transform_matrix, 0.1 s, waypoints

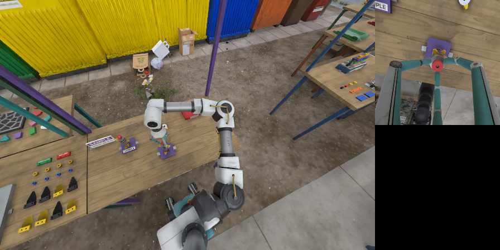R 488 -60 171, 0 0 -100, -40 -92 0, 35, tips 0 -24 199, 21 12 199, -21 12 200. Camera 118 -40 953, 45 -25 -86, -49 -87 0
matrix: 0.918 -0.397 -0.001 0.488 -0.397 -0.918 0.002 -0.060 -0.002 -0.001 -1.000 0.171; gripper: 0.035; thumb: 0.000 -0.024 0.199; index: 0.021 0.012 0.199; middle: -0.021 0.012 0.200

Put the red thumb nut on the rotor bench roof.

matrix: 0.502 -0.865 -0.001 0.487 -0.865 -0.502 0.003 -0.061 -0.003 -0.001 -1.000 0.171; gripper: 0.034; index: 0.022 0.012 0.199
